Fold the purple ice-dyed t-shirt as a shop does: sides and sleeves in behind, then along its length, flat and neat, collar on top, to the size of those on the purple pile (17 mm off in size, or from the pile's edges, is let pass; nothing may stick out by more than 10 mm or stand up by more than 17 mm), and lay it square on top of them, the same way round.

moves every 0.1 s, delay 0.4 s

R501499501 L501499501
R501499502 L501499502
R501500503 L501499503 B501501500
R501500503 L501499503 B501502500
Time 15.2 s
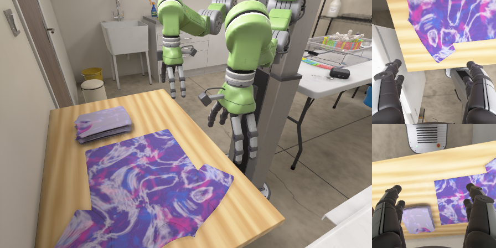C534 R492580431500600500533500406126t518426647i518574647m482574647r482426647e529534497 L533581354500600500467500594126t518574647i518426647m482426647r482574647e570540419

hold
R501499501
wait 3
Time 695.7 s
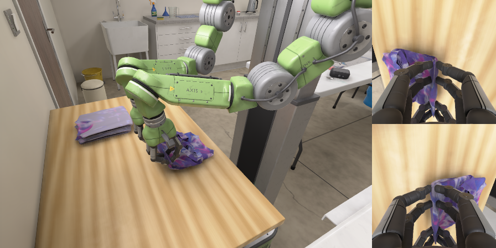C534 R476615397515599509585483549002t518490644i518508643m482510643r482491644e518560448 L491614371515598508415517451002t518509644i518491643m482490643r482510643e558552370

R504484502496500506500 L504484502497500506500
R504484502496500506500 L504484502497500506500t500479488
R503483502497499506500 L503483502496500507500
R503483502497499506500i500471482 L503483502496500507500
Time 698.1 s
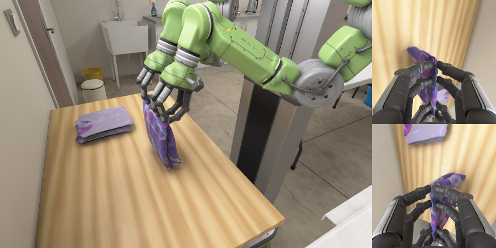C534 R476576397463591479578542545002t518489645i518507643m482508643r482490645e532559467 L491576371463591479421457455001t518510645i518493643m482492643r482511645e583549368

R497491498497500505500 L496490498497500505500
R497492498497500504500 L497491498498500504500
R497492498498500504500 L497492498498500504500
R497492498498500503500 L497493498498500504500
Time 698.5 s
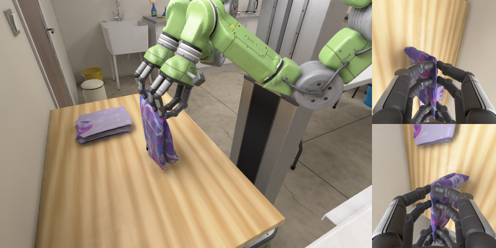C534 R474571396457587475575550543001t518489645i518507643m482508643r482490645e532559467 L489571370457587475425450457001t518510645i518493643m482492643r482511645e583550368

R497494499498500503500 L497494499498500503500
R498497499
R500499500
hold
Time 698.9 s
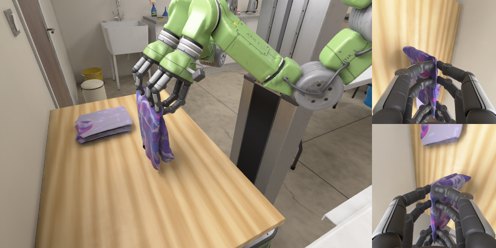C534 R472568395452583473572555541001t518489645i518507642m482508643r482489645e532560467 L487568369452583472428444458001t518510645i518493643m482492643r482511645e583550367

hold
hold
hold
hold
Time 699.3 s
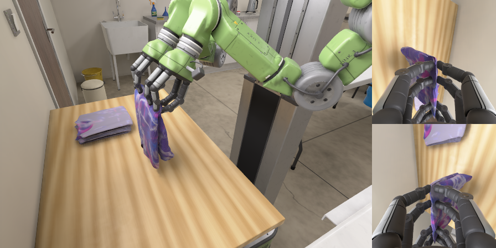C534 R471567395450582471571557541001t518489645i518507642m482508643r482489645e532560467 L487566369451582471429443459001t518510645i518493643m482492643r482511645e583550367

hold
hold
B500499500
B498494500
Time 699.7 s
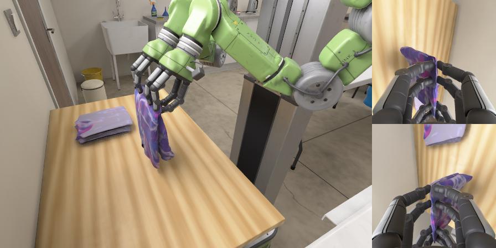C534 R472567395450582471571557541001t518489645i518507642m482508643r482489645e532560468 L487566369451582471429443459001t518510645i518493643m482492643r482511645e583550367

B496484500
L500499502 B493472500
B490461500
R499499507 B487452500
B485446500
B484441500
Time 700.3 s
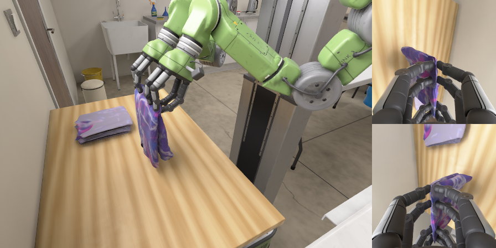C534 R471567396450582472571557541001t518489645i518507642m482508643r482489645e532560470 L486567370450582472429443459001t518510645i518493643m482492643r482511645e582550370

B483438500
B483437500
B484439500
B485442500
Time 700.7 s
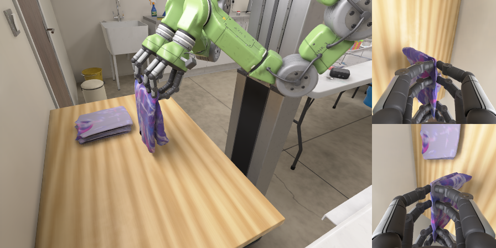C534 R467566416450582471571557541001t518489645i518507642m482508643r482489645e528560489 L482566390451582471429443459001t518510645i518493643m482492643r482511645e578550389

B486447501
B488455501
B490464500
B493475499
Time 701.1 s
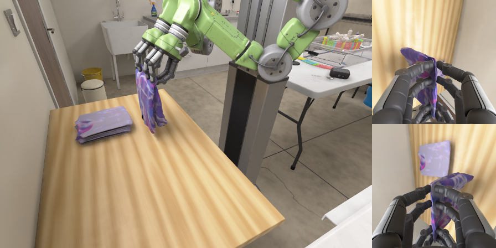C534 R462566442450582471571557541001t518489645i518507642m482508643r482489645e523560515 L477566416451582471429443459001t518510645i518493643m482492643r482511645e574550415

B496486500
hold
hold
hold
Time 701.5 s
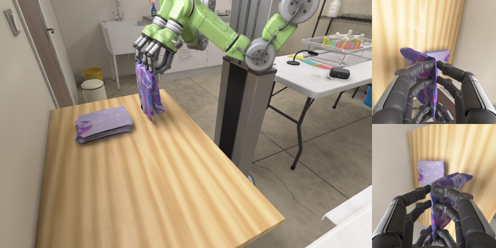C534 R458566463450582471571557540001t518489645i518507642m482508643r482489645e519560535 L473566437451582471429443459001t518510645i518493643m482492643r482511645e570550435

hold
hold
hold
hold
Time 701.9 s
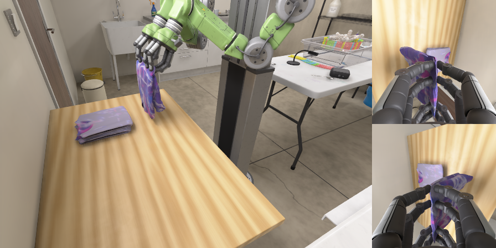C534 R458566465450582471571557541001t518489645i518507642m482508643r482489645e518560538 L473566440451582471429443459001t518510645i518493643m482492643r482511645e569550438

hold
hold
hold
hold
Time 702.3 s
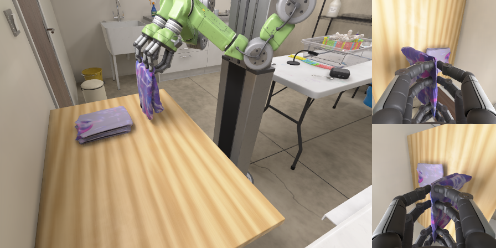C534 R458566465450582471571557541001t518489645i518507642m482508643r482489645e518560538 L473566439451582471429443459001t518510645i518493643m482492643r482511645e569550438

hold
hold
hold
hold
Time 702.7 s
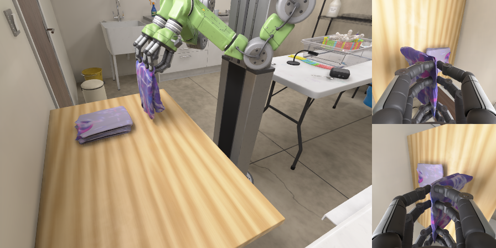C534 R458566465450582471571557541001t518489645i518507642m482508643r482489645e518560538 L473566439451582471429443459001t518510645i518493643m482492643r482511645e569550438

hold
hold
R500498500 L500498500
R499496500 L499496500
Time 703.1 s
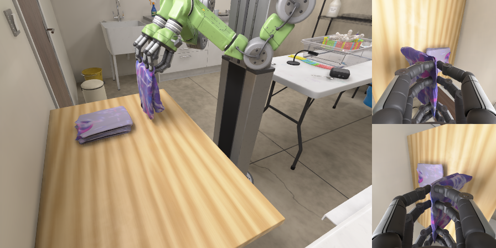C534 R458566465450582471571557541001t518489645i518507642m482508643r482489645e518560538 L473566440451582471429443459001t518510645i518493643m482492643r482511645e569550438

R498494499 L498494499
R497494499 L497494498
R496493498 L496494498
R495493498 L495494498
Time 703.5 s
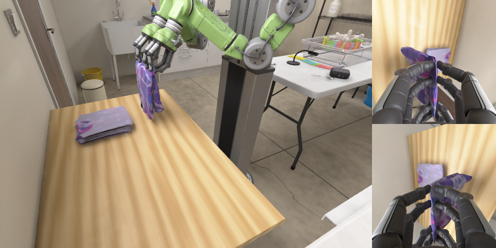C534 R458566465450582471571557541001t518489645i518507642m482508643r482489645e518560538 L473566439451582471429443459001t518510645i518493643m482492643r482511645e569550438

R493493497 L494493497
R492494497 L493493496
R491493496 L491493496
R490493496 L489493495
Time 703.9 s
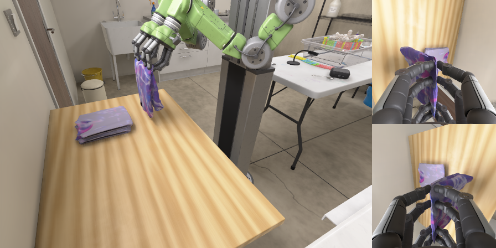C534 R456564465450582471571557541001t518489645i518507642m482508643r482489645e517560536 L471564439451582471429443459001t518510645i518493643m482492643r482511645e567550439

R488493495 L488493495
R487494494 L487493494
R485493493500501500500 L485494493
R484494493 L483494493500501500500
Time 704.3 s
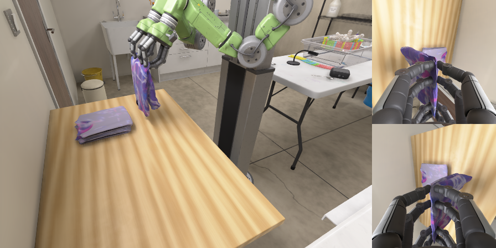C534 R453561463450582471571557541001t518489645i518507642m482508643r482489645e515559532 L468561437451582471429443459001t518510645i518493643m482492643r482511645e563550440

R482493492 L482493492
R481493491 L481493491
R480494491 L479494491
R478495491499501501500 L477495490
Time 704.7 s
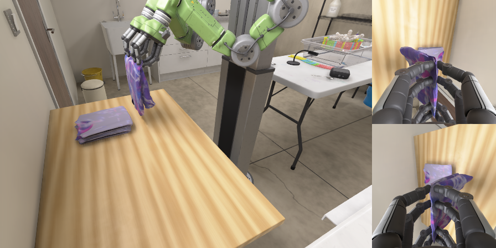C534 R447559461451582472571557541001t518489645i518507642m482508643r482489645e511558526 L462559434451582471429443459001t518510645i518493643m482492643r482511645e557549442

R477495490 L476495489499501501500
R476495489 L476496489
R475496489 L475496489500501501500
R474496489 L474496488
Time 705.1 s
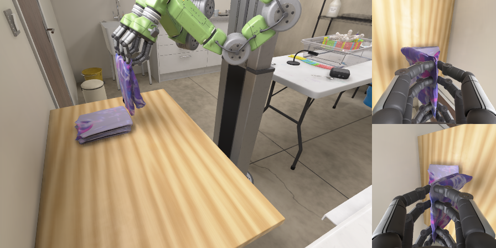C534 R439557457451582472572557540001t518489645i518507642m482508643r482489645e505556519 L454557431451582472428443460001t518510645i518493643m482492643r482511645e548548443

R474497488500501501500 L473496487
R473497488 L473497488
R472498488 L472498487
R472498488 L472499487500501501500
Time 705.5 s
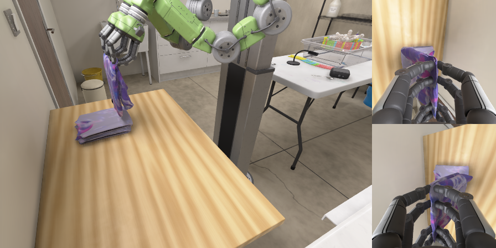C534 R428555452450582472572557539001t518489645i518507642m482508643r482489645e498554513 L443555426450582472428443461001t518510645i518493643m482492643r482511645e538546442

R473499488 L472499487
R473499488 L472499488
R473500488500501500500 L472500488
R473501488 L473501488
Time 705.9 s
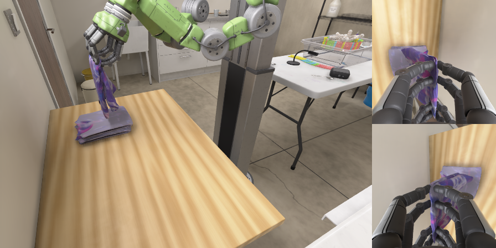C534 R417555446450582473572557539001t518489645i518507642m482508643r482489645e490551506 L431554420450582472428443461001t518510645i518493643m482492643r482511645e528543440

R474502488 L474502488499501501500
R475502489499500501500 L475502488
R476502489 L476503489
R477503490 L477503490
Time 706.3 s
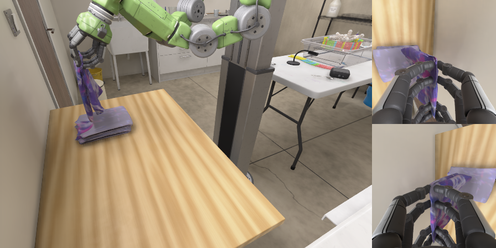C534 R405555441450582473573557539001t518489645i518507642m482508643r482489645e482548501 L419555414450582473428443461001t518510645i518493643m482492643r482511645e518540438

R478504491 L478504490
R480504491 L479504491
R481504491 L481505491
R483505492500501501500 L483505492
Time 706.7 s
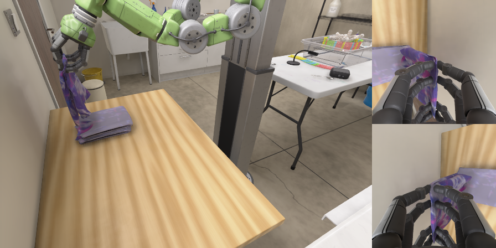C534 R393556436450582473573557538001t518489645i518507642m482508643r482489645e475544496 L407556409450582473427443462001t518510645i518493643m482492643r482511645e509536435

R485506493 L484506493
R486505494 L486506494
R487505495 L488506494
R489506496 L489506495
